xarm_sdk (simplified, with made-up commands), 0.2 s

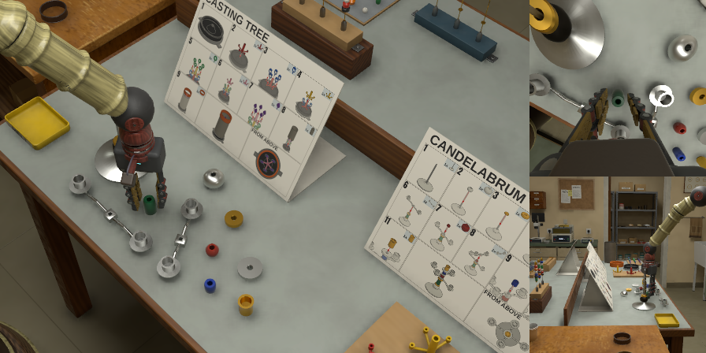R 592 -234 42, 1 0 -100, 74 -68 0, 40. Camera 201 -1184 1382, 37 50 -78, 81 -58 1
arm.set_servo_cartesian([592.4, -234.3, 42.0, 179.8, -0.3, 47.4])
arm.set_gripper_position(260)

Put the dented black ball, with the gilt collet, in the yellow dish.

arm.set_servo_cartesian([592.8, -234.7, 47.0, 179.8, -0.3, 47.4])
